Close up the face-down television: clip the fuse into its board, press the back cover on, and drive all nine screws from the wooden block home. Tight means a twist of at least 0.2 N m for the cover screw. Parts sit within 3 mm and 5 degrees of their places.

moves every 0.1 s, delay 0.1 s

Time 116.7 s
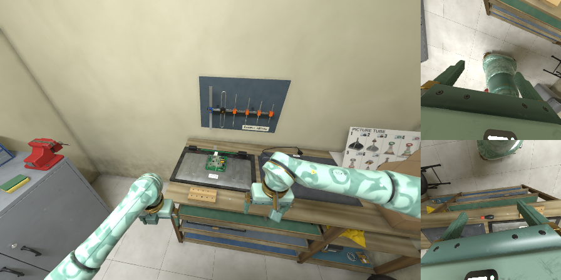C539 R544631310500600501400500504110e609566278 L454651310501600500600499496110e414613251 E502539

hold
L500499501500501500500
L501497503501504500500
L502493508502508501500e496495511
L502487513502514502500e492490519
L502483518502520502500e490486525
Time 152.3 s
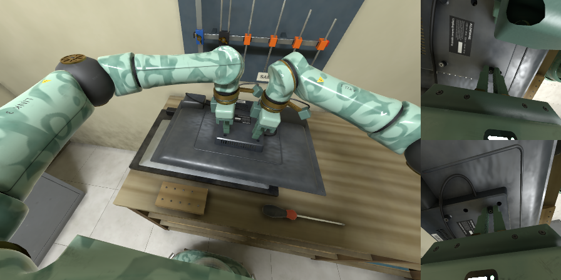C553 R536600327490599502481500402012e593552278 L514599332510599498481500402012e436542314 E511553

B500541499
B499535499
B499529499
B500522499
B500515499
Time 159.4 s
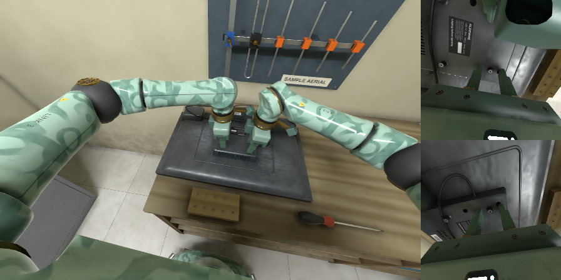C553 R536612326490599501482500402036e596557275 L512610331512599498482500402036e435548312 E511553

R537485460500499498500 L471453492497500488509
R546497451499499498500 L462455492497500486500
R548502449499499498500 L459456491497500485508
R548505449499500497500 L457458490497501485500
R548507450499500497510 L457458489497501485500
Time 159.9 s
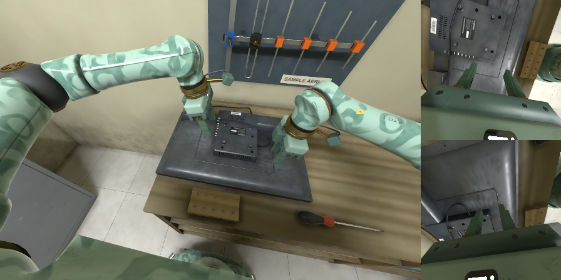C553 R556607305493600502483501401036e619555256 L496587328534594494482500402060e406542306 E511553

R547510450498499497500 L457458490497501485500
R548512449498499498514 L457458490496500485500
R547514450499499498500 L456458490496500485500
R546517451499499497500 L456457490497501485500
R546519451 L455456490497501485500
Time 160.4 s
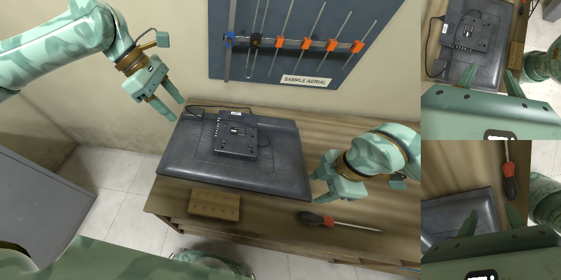C553 R581614280497600501484500401060e633550224 L473565323557581489481500402060e381539288 E511553

R543518455499500498500 L459459491497501486500
R527511472500500498500 L474474494498500491500
R510504489
hold
L501500500499501500500
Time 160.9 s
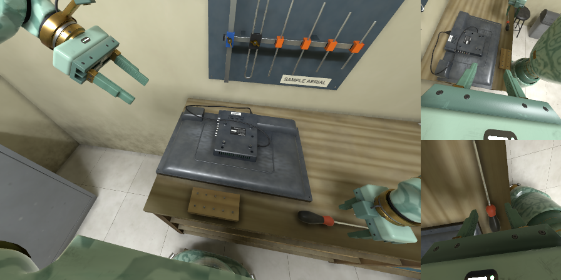C553 R595620265500600501485500401060e635543208 L459552320569571487481501402060e373537278 E511553

L500499499
hold
hold
hold
hold
R500500501 L499500500
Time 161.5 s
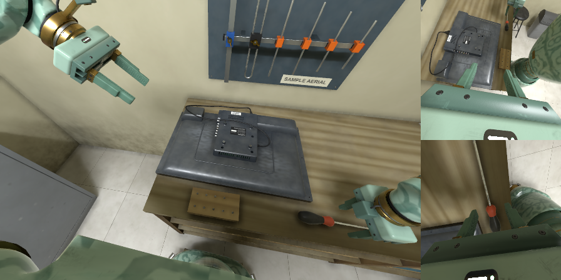C553 R595620265500600500485500401060e635543208 L459552320569571486480500402060e374537279 E511553

hold
hold
hold
R503514500500500500462
R506529500
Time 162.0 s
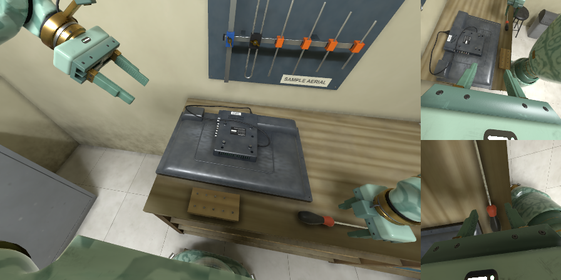C553 R596622266500600500485500401058e635544209 L459552320569571486480500402060e374537279 E511553

R505533499
R502526499
R500516499
R500508500
R500503500
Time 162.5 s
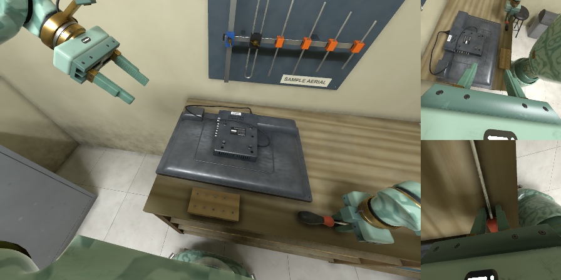C553 R597634266500600500485500401022e635548211 L459552320569571486480500402060e374537278 E511553

hold
hold
R500499499500500500478
hold
hold
hold
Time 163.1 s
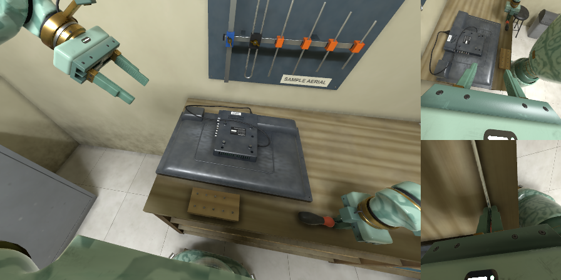C553 R597634266500600500485500401005e635549211 L459552320569571486480500402060e373537278 E511553

hold
hold
R499479500
R498459501
R494449503
R487452505500500501500
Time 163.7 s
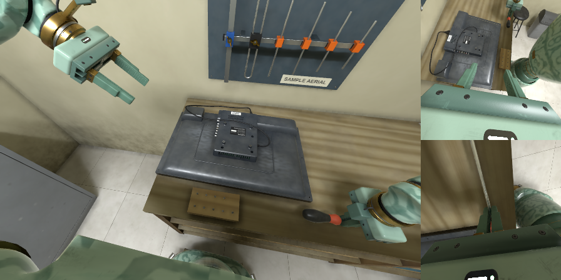C553 R596621266500600501485501401005e635544209 L459552320569571486480500402060e374537279 E511553

R474454512500500505500
R461456518501500510500
R452461523502500512500e498503533
R448466524502501512500
R446468525502501512500
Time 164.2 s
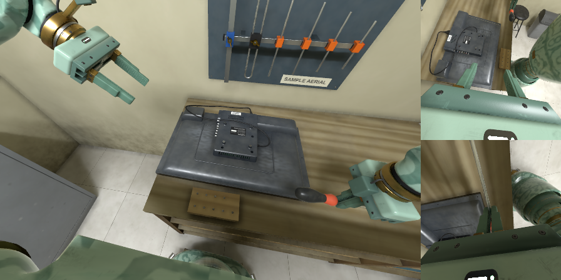C553 R576599276486599503484501401005e634545222 L459552320569571486480500402060e373537278 E511553

R446469526502501513500
R445471527503501513500
R444475527503501513500
R441479527503501513500
R440484528502501514500
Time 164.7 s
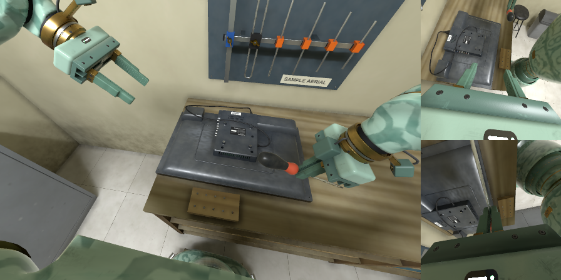C553 R547586289465593507482501402005e626551246 L459552320569571486480500402060e373537278 E511553

R439489529503501514500
R439494529503501514500
R439496529503501514500e464519534
R439497530503501515500 L503500499
R439497530503501515500 L518503496
